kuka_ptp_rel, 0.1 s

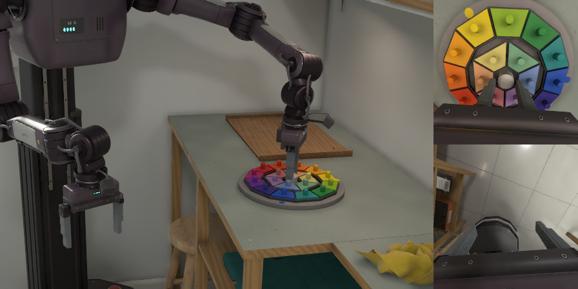R joints 7 -4 -1 92 -24 -100 25, 481 -167 811, 0 0 -100, 0 -100 0, 110. L joints 56 60 -70 73 -76 -13 -49, 487 426 833, 0 0 -100, 54 -84 0, 37. Torso joints 778. Base. Camera 1632 -748 1465, -74 59 -33, 62 79 3

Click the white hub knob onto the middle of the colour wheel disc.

L: PTP_REL {A1 4.41, A2 1.45, A3 -3.62, A4 2.47, A5 -1.27, A6 1.88, A7 2.23}
L: GRIP(77.4)
